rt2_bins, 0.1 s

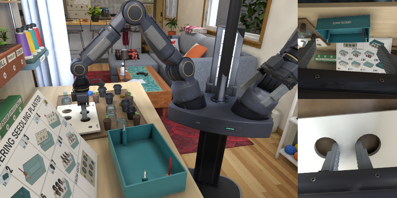R 329 -573 893, 0 0 -100, 79 61 0, 27. L 386 86 1123, 28 -62 -74, 91 40 0, 110. Base. Camera 1045 -21 1364, -86 -29 -41, -33 94 2

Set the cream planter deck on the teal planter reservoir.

0 128 128 130 128 128 128 252 128 128 128 128 128 128 0 128 128 128
